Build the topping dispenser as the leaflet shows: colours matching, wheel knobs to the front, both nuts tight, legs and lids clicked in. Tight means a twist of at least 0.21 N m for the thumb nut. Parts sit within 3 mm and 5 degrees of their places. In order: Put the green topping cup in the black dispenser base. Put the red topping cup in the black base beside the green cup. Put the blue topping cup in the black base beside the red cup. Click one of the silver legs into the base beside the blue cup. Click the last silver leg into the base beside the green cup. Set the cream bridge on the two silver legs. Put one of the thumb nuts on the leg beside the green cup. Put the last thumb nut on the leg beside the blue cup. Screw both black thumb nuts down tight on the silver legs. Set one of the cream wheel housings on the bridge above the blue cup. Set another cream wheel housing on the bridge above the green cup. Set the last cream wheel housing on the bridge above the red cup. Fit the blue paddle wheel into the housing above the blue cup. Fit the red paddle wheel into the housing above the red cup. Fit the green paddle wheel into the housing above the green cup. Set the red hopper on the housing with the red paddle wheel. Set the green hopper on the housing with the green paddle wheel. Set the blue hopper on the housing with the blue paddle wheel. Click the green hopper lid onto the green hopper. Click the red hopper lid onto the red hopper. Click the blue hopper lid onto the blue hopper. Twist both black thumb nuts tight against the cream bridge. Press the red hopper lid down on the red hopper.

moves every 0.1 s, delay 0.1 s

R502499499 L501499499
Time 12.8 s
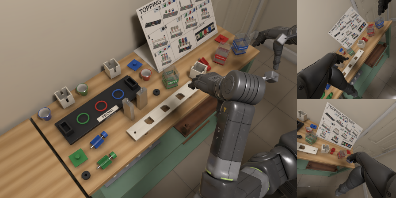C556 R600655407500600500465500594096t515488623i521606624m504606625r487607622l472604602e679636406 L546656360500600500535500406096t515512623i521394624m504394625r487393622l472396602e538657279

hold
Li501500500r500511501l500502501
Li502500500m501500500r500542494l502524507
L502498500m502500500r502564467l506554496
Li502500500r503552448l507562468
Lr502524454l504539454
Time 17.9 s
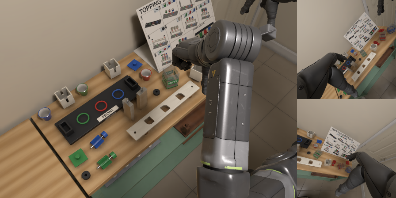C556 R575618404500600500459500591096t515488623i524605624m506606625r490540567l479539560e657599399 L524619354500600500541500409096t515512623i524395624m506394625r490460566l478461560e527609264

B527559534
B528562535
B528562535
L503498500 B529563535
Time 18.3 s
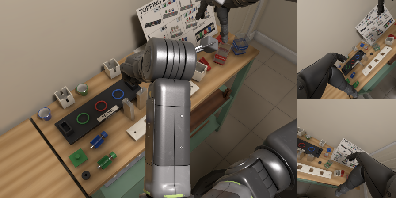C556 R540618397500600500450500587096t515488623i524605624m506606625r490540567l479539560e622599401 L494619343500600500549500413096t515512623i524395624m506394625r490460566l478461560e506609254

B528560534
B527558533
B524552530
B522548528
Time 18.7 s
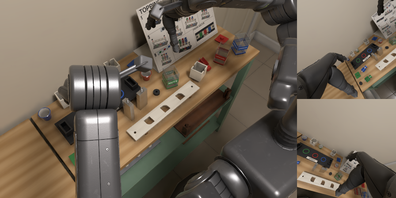C556 R505618387500600500442500582096t515488623i524605624m506606625r490540567l479539560e587599398 L464619328500600500558500418096t515512623i524395624m506394625r490460566l478461560e486609241

B519541524
B516534519
B512525514
B509517510
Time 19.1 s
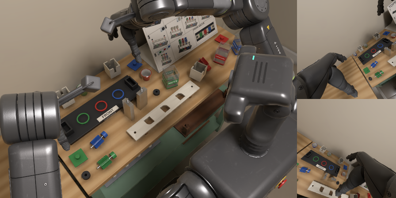C556 R480618377500600500436500577096t515488623i524605624m506606625r490540567l479539560e562599395 L444619315500600500563500423096t515512623i524395624m506394625r490460566l478461560e472608230

B505509506
hold
hold
hold
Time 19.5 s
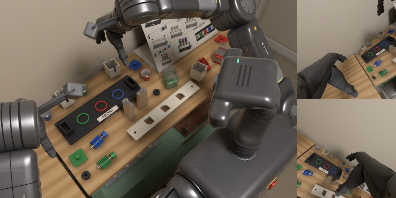C556 R475618375500600500435500576096t515488623i524605624m506606625r490540567l479539560e555599394 L439619312500600499565500424096t515512623i524395624m506394625r490460566l478461560e468608227

hold
hold
hold
hold
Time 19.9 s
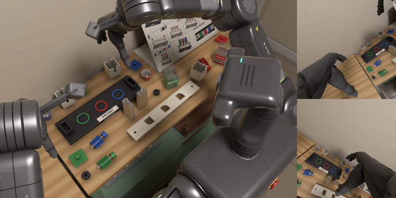C556 R475618374500600500435500576096t515488623i524605624m506606625r490540567l479539560e555599393 L439619312500600500565500424096t515512623i524395624m506394625r490460566l478461560e468609227

hold
hold
R501500500
R500501498498500501500
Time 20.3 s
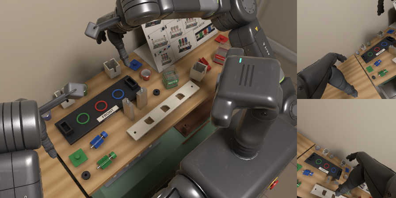C556 R475618375500600500435500576096t515488623i524605624m506606625r490540567l479539560e555599393 L440618312500600500565500424096t515512623i524395624m506394625r490460566l478461560e468609227

R498502496495499502500
R497503494491499503500e503502505
R497504491486499505500e505502507 L501499501
R497505487482500506500e507502509
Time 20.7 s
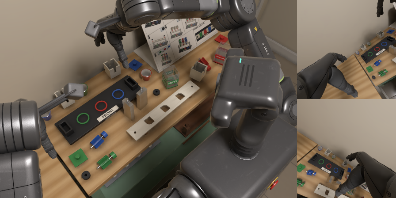C556 R474619373498600494434503575096t515488623i524605624m506606625r490540567l479539560e555600395 L439619312500600500565500424096t515512623i524395624m506394625r490460566l478461560e468609227

R496504483478500507500e507505512
R496502480474500507500e508506514
R497500477469501508500e510507516
R499495474465503507500e511509517
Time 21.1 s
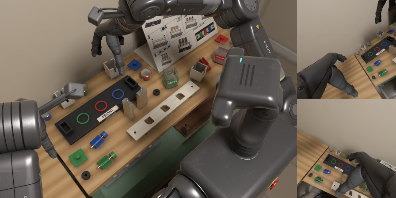C556 R471620364489592463433521571096t515488623i524605624m506606625r490540567l479539560e559602401 L439619312500600500565500424096t515512623i524395624m506394625r490460566l478461560e468609227

R500489473460505507500e513511519
R502482473455507505500e513512520
R504475476450509504500e517513522
R506466481446510501500e518514522
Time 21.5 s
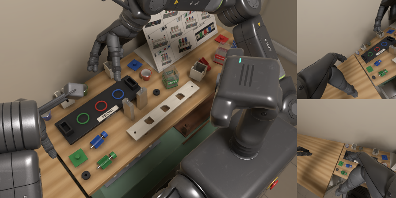C556 R471615352478560423435550557096t515488623i524605624m506606625r490540567l479539560e564606408 L439619312500600500565500424096t515512623i524395624m506394625r490460566l478461560e468609227

R507458489441512498500e520517523
R507452501438513495500e521517522
R507449514435514491500e522521523
R506449529432515488500e524521522
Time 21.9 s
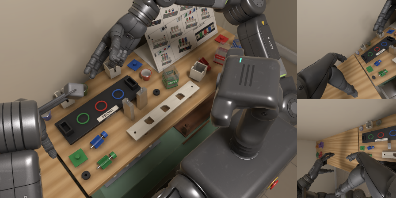C556 R472599347466502406442579522096t515488623i524605624m506606625r490540567l479539560e570611414 L439619312500600500565500424096t515512623i524395624m506394625r490460566l478461560e468609227

R505452545429515485500e526522521
R503460560427515482500e528522519
R502472575425514480500e529524518
R502489585424514479500e529526517
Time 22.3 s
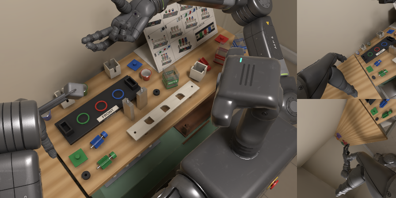C556 R472579363444438445456578456096t515488623i524605624m506606625r490540567l479539560e580618422 L439619312500600500565500424096t515512623i524395624m506394625r490460566l478461560e468609227

R504507591424514478500e530523514
R507525593423514477500
R510542590424514478500
R515552580427515479500
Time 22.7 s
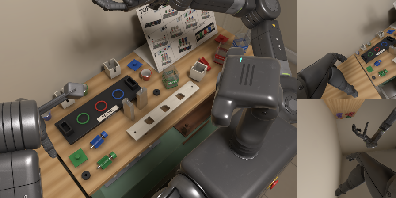C556 R472579399421443524459520411096t515488623i524605624m506606625r490540567l479539560e592627428 L439619312500600500565500424096t515512623i524395624m506394625r490460566l478461560e468609227

R521551563433516481500e526514504
R526547546439516483500e524507501
R530546531445516484500e520506500
R533548521448517483500e521500498
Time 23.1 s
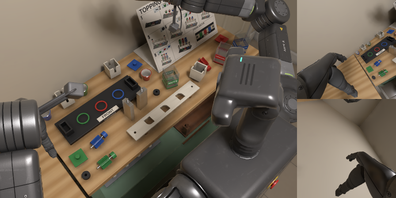C556 R481604428426516565436453439096t515488623i524605624m506606625r490540567l479539560e604633429 L439618312500600500565500424096t515512623i524395624m506394625r490460566l478461560e468609227

R536549511452516482500e519501498
R539548503456516482500
R540547496461515482500
R541542490465515482500
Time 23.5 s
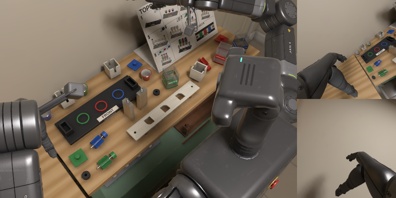C556 R495625432449568552416447487096t515488623i524605624m506606625r490540567l479539560e611634429 L439619312500600500565500424096t515512623i524395624m506394625r490460566l478461560e468609227

R541536486469513482500
R540531484472512483500
R538527483476511484500
R535523483480510485500
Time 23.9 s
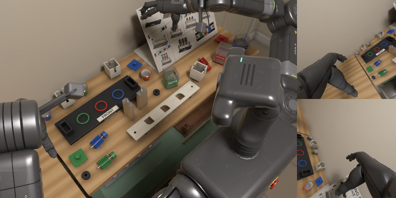C556 R511640425474593526407468520096t515488623i524605624m506606625r490540567l479539560e617634427 L440619312500600500565500424096t515512623i524395624m506394625r490460566l478461560e468609227

R532518484483509486500
R528514486486507487500
R524511488489506489500
R519508491492504492500
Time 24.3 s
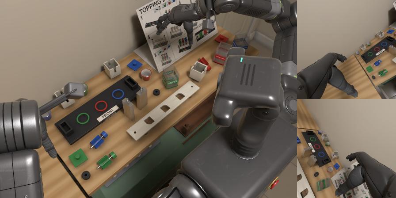C556 R523646419491599508407488534096t515488623i524605624m506606625r490540567l479539560e619634427 L440618312500600500565500424096t515512623i524395624m506394625r490460566l478461560e468609227

R513505493495503494500
R508503496497501496500
hold
hold
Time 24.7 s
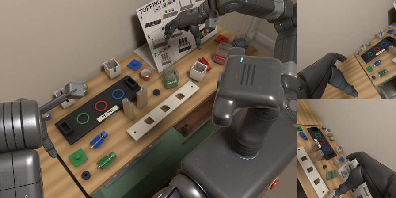C556 R529649416500600500408500539096t515488623i524605624m506606625r490540567l479539560e621634426 L440618312500600500565500424096t515512623i524395624m506394625r490460566l478461560e468609227

hold
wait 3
L499500498
L497501496501499499500
L494503492502498498500
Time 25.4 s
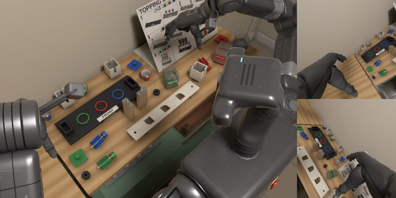C556 R529649416500600500408500538096t515488623i524605624m506606625r490540567l479539560e620634426 L439619312500600500565500424096t515512623i524395624m506394625r490460566l478461560e468610226

L492505489504497498500e500512490
L490508487505496497500e500516488
L489510485505496496500e499519487
L488513485505496495500e495524487
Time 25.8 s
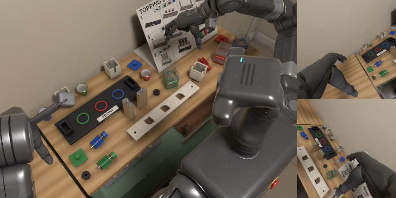C556 R529649416500600500408500538096t515488623i524605624m506606625r490540567l479539560e620634426 L436621308503600505568502427096t515512623i524395624m506394625r490460566l478461560e467616222

L487516485506497495500e494527487
L487519488507497495500e492532488
L488522491507498494500e490534491
L489524495506499493500e488535494
